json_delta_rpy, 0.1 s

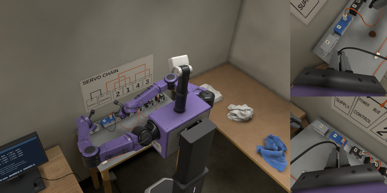R 483 175 183, 63 21 -75, 61 -73 31, 11. L 495 360 157, 36 -40 -84, -89 -40 -20, 11. Base. Camera -698 775 1550, 60 -43 -67, -58 -81 0

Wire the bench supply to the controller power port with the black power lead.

{"right": {"position": {"x": 8.3, "y": 10.9, "z": -3.7}, "rotation": {"roll": 3.6, "pitch": 1.5, "yaw": -1.2}, "grip": 0.00}, "left": {"position": {"x": 8.6, "y": -2.2, "z": 1.5}, "rotation": {"roll": -3.4, "pitch": 0.9, "yaw": 0.5}, "grip": 0.00}}
